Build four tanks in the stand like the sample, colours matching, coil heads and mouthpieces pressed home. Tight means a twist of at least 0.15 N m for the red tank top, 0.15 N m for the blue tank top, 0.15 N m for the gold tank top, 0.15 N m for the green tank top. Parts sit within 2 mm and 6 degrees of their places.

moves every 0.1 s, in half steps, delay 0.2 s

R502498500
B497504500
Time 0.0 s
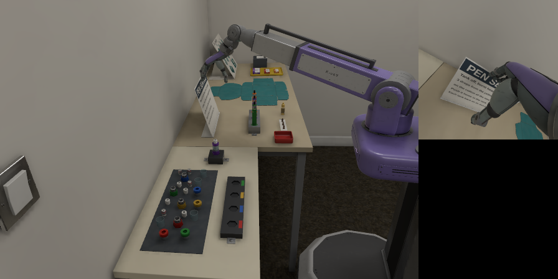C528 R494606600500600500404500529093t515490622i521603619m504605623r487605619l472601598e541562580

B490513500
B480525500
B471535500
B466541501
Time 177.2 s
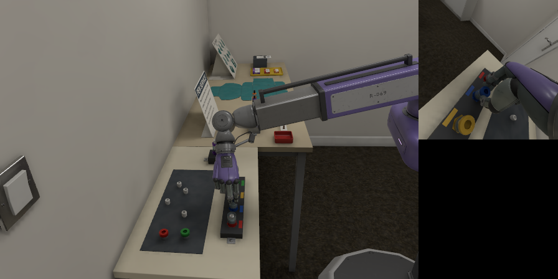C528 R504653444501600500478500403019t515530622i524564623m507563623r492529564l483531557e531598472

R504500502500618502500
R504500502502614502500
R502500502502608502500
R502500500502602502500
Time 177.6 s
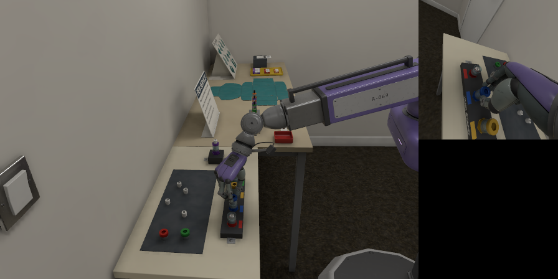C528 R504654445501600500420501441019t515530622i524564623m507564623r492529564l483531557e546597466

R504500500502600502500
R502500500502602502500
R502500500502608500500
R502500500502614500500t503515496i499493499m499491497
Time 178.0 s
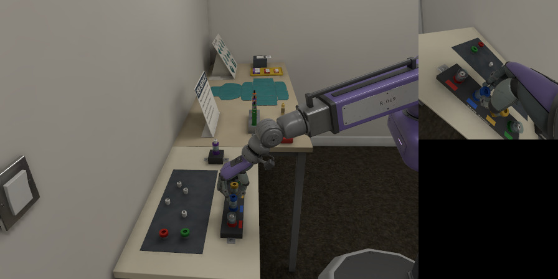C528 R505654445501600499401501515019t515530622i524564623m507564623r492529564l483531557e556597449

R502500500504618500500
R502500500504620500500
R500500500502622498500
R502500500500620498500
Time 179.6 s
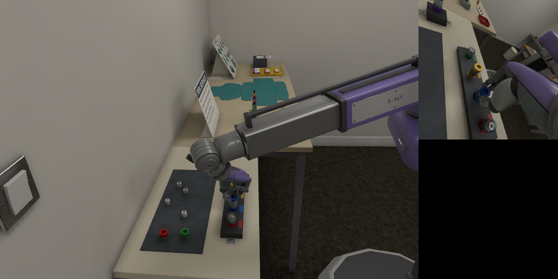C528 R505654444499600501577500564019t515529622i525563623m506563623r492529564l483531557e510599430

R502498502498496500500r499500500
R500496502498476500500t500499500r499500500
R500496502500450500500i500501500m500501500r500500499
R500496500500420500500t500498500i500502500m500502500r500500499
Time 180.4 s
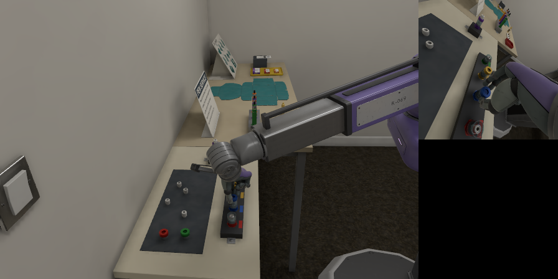C528 R504653444500600499528501596030t515524622i525570623m506569623r492529566l483531558e521598425

R504498500500382502500r499502505
R502496500500384502500l500501502
R502498502500384502500r500501503l500501503
R504498502500384502500r500500502
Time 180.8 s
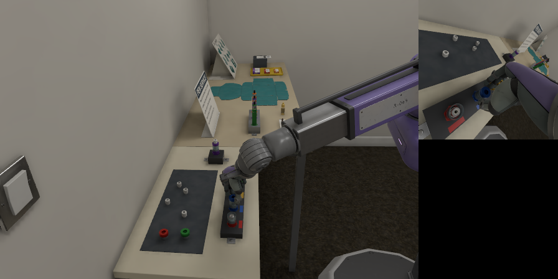C528 R504653444501600500443501582033t515523622i524571623m506571623r491531575l482532565e546597431

R504498500498384502500r500500502l500501502
R502496502498388502500l500500502
R500496502498396502500r500500501l500500503
R500498504498398502500l500500502
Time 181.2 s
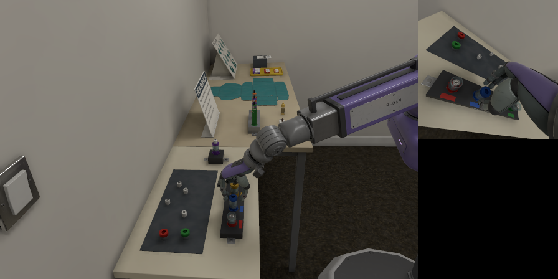C528 R505653444501600501404501528033t515523622i524571623m506571623r491531577l482533568e555597443

R500498504498400502500
R500496502496396502500l500500501
R500496502496390500500
R500496502496386500500
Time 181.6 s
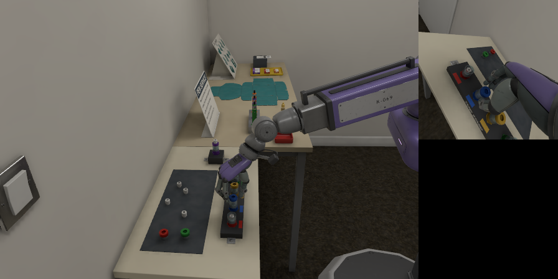C528 R505653445501600502408501461033t515523622i524571623m506571623r491532578l482532569e554597458

R500496502496384500500
R500498500496382500500
R500498500498384500500
R500498502498384498500
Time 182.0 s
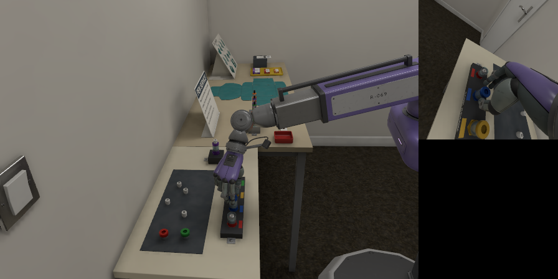C528 R505653444499600501471501404033t515523622i524571623m506571623r491532578l482532570e534598471

R500496502498384498500
R500496502500384498500
R502496500500382498500
R502496500500392496500
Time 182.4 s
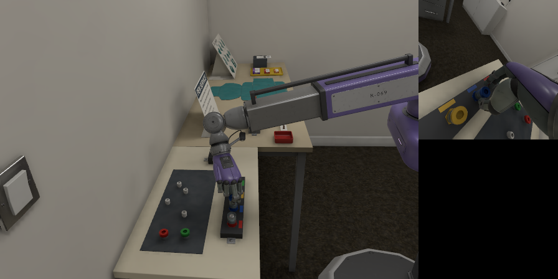C528 R504653444498600500547501412033t515523622i524571623m506571623r491532578l482532570e514598467

R500496500500412496500
R502496502500438498500
R502498502500468498500
R502498500
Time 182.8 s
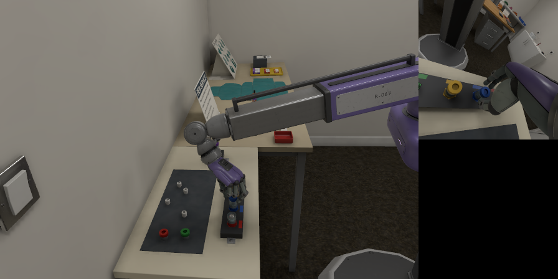C528 R504653444499600500590500455033t515523622i524571623m506571623r491532578l482532570e503598456

hold
hold
Rt500503500i500497500m500498500
Rt500506500i500494500m500495500
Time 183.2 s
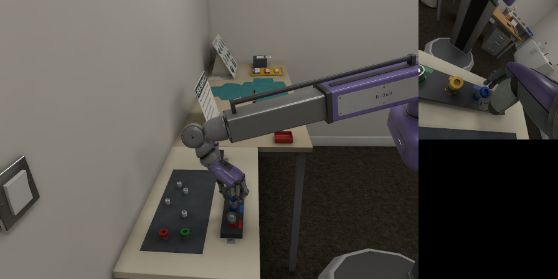C528 R504653444500600500591500460033t515523622i524571623m506571623r491532578l482532570e502599454

Rt500506500i500493500m500495500
Rt500506500i500493500m500495500
Rt500501500m500495500
Ri500498500m500495500
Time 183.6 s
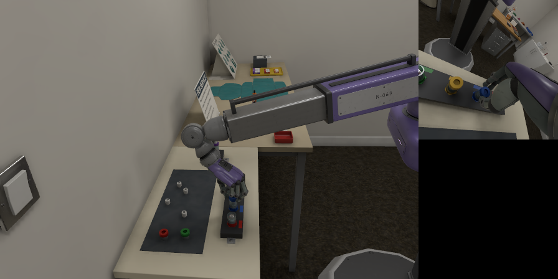C528 R504653444500600500591500459022t515528623i524565623m506566623r491532578l482532570e502599454

Rm500497500
Rt501510497i499496499m500498499r500500499
R502498502t501516496i499493499m500496498r500499496l501499497
Rt501515496l502499496
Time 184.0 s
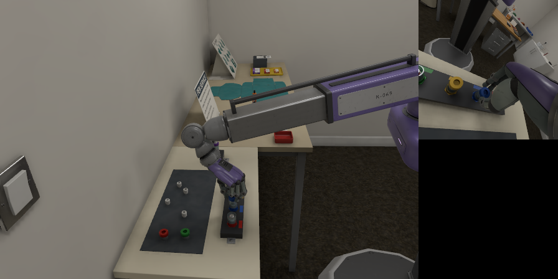C528 R504653444500600500591500459021t515528623i524564623m506563623r491532578l482532570e502599454

Rt501513496i499492498r500499496
R502498500500504500500t501512496m500494497r500499496l502500496
R502500500500508500500r500499496l501499496
R502500502500524500500
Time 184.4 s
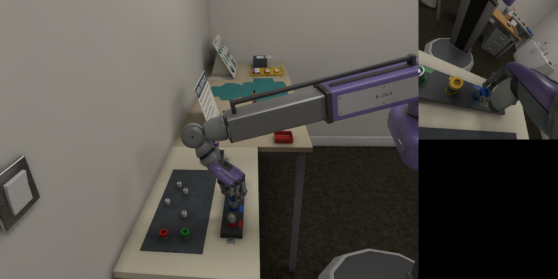C528 R504653444500600500591500459019t515530622i524564623m506564623r492530574l483531565e502599455

R502500502500542500500r500499496l501499496
R502500502500572502500
R502500502500598502500t503515496m499493498r500499496l501500497
R504500502500612500500t503516494i498491498r500499496
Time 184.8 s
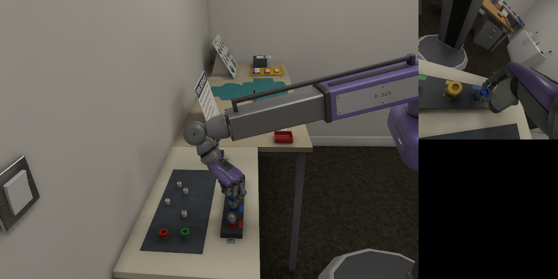C528 R504653444500600500576500435019t514530622i524563623m507564623r492529570l484530560e505599461

R502500502498616500500t503517494m499492497r500499496l500501499
R502500502498616502500i498490498m500492497r500500496l500501499
R502500500500616502500t503516495l500501499
R504500502500618502500r500500497
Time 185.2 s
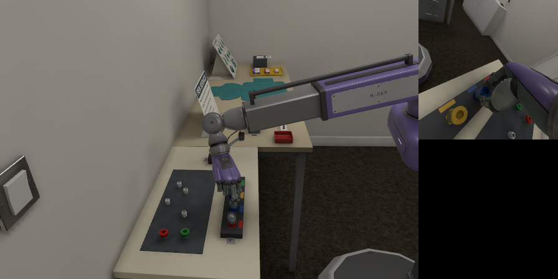C528 R504653444501600500520500402018t515530622i524564623m506564623r492528567l484530558e517598469

R502500502500616502500
R502500502500616502500
R502500502502616502500
R504500500502612502500
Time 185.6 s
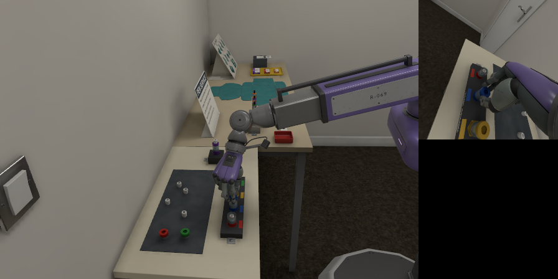C528 R504653444501600500437501423018t515530622i524563623m506563623r492528565l483531557e543598468

R504500500502604502500
R502500500502602502500
R502500500502602502500
R502500500502604502500
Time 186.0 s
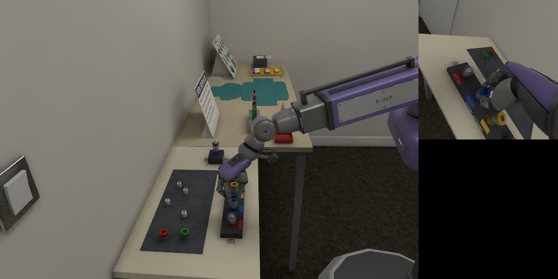C528 R504653444501600499403501477018t515530622i524563623m506563623r492528565l483531557e553597459

R502500500502608502500
R502500500502614500500
R500500502504616500500
R500500502504618498500
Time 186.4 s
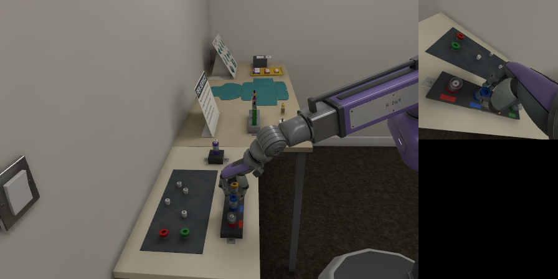C528 R504653444500600498411501546018t515530622i524563623m506563623r492528565l483531557e555597444

R500500502502618498500
R502500500502616498500
R502500500502616498500
R502500500500618498500
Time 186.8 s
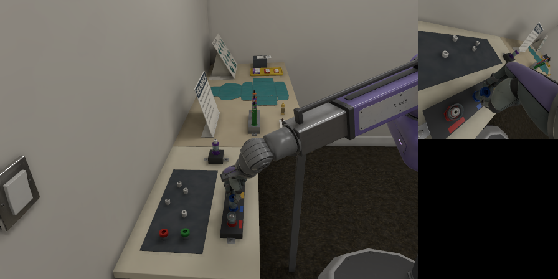C528 R504654444499600499480501598018t515529622i524563623m506563623r492528565l483531557e538598427

R500500500500618498500
R500500500500610496500
R500500500500590496500
R502500502500566498500
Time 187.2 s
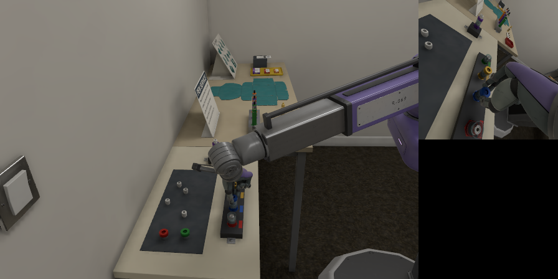C528 R504654444499600500554501584018t515530622i524563623m506563623r492528565l483531557e517598426

R502500500500536498500
hold
hold
R502498502t503514495i499492498m500494498
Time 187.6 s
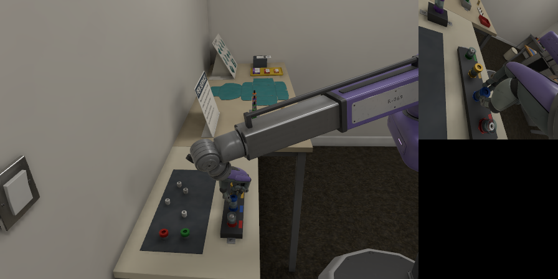C528 R504654444500600501577500564018t515530622i524563623m506563623r492528565l483531557e510599430

Rt501506498i499497499m500498499r500500499
Rt500499500i499500500m500501500r500500499
R502498500500496500500i500501500r499500500
R502496500500476500500t500499500r499500500
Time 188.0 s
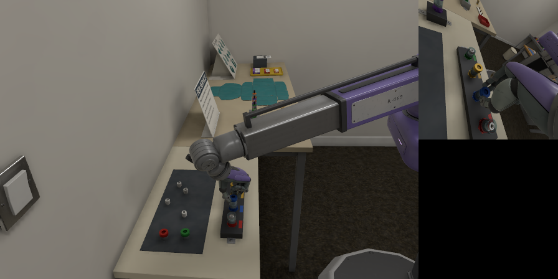C528 R504654444500600500577500564020t515529622i524564623m506564623r492528565l483531557e510599430

R502496500498450500500m500501500r500500499
R502498502498420500500t500498500i500502500m500502500r500500499
R502498502500398502500t500495500i499507500m500506500r500500502l500500502
R502498500502386502500i499507500m500506500r500501505l499500505
